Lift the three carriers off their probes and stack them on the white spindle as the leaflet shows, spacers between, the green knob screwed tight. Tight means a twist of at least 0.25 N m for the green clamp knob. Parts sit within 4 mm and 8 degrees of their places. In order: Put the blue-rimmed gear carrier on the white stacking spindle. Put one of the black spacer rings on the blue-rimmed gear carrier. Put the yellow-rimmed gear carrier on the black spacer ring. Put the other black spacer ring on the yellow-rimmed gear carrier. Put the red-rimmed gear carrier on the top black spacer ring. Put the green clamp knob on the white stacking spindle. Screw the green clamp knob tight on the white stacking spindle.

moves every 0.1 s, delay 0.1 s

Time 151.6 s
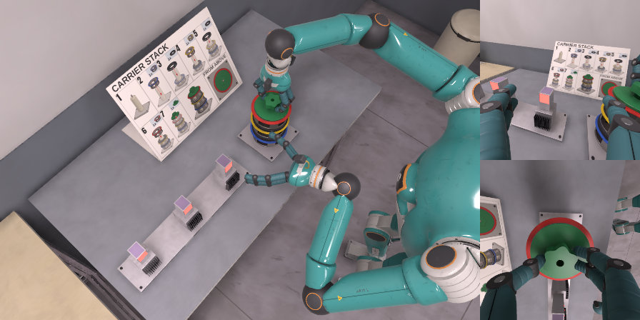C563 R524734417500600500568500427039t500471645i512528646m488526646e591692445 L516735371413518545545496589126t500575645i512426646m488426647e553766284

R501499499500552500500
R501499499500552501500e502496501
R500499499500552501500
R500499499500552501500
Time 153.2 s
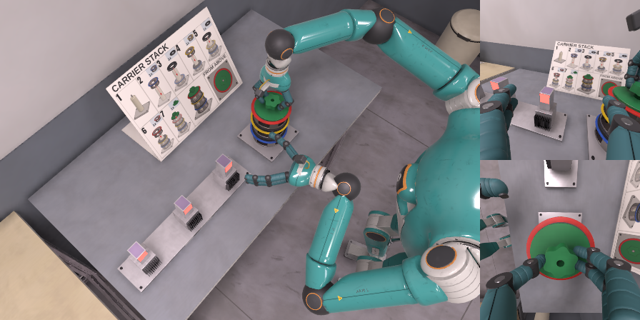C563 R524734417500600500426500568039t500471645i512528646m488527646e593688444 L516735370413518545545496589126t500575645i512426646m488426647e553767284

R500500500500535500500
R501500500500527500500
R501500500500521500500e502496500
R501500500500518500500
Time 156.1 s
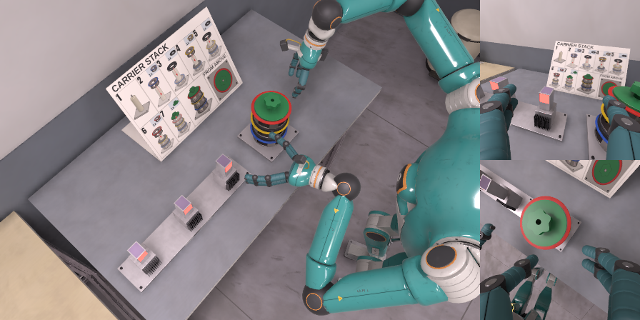C563 R545723429473595486507517598067t500458645i512541646m488542646e630685473 L516735371413518545545496589126t500575645i512426646m488426647e553767284

R526499514494500508500
R513500508
hold
R500500500500500500500
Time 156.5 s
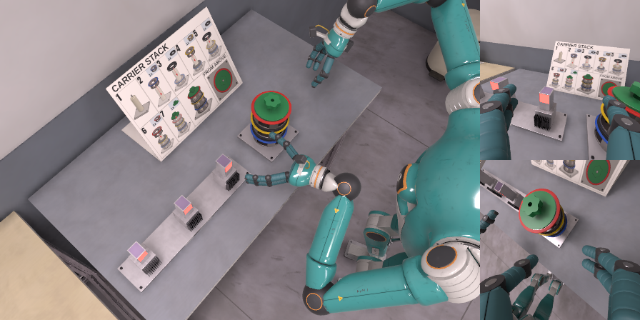C563 R555723434463591480505524597067t500458645i512542646m488542646e643686477 L516735370413518545545496589126t500575645i512426646m488426647e553766284

hold
hold
hold
hold
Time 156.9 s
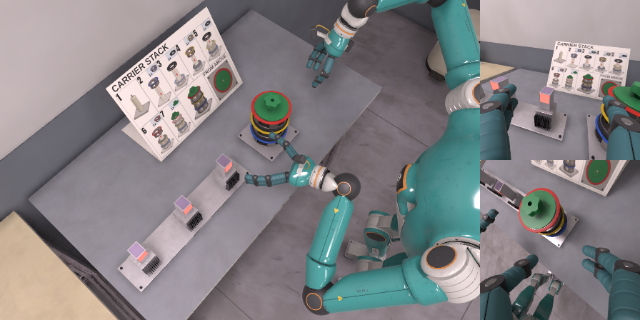C563 R555723434463591480505524597067t500458645i512542646m488542646e643686477 L516735370413518545545496589126t500575645i512426646m488426647e553766284

hold
hold
hold
hold
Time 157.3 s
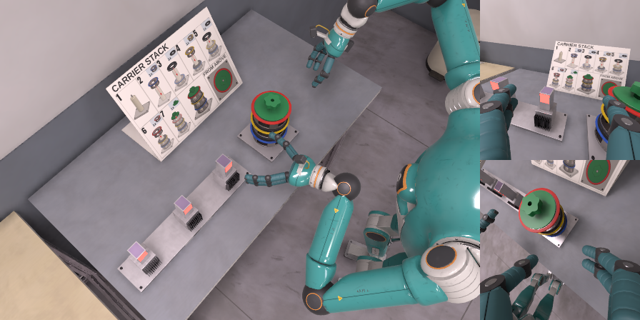C563 R555723434463591480505524597067t500458645i512542646m488542646e643686477 L516735370413518545545496589126t500575645i512426646m488426647e553766284

hold
hold
hold
hold
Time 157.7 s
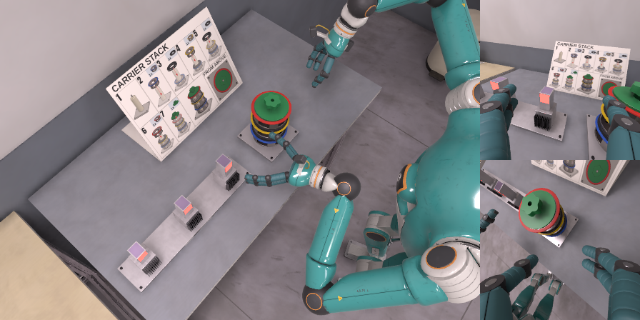C563 R555723434463591480505524597067t500458645i512542646m488542646e643686477 L516735370413518545545496589126t500575645i512426646m488426647e553766284

done
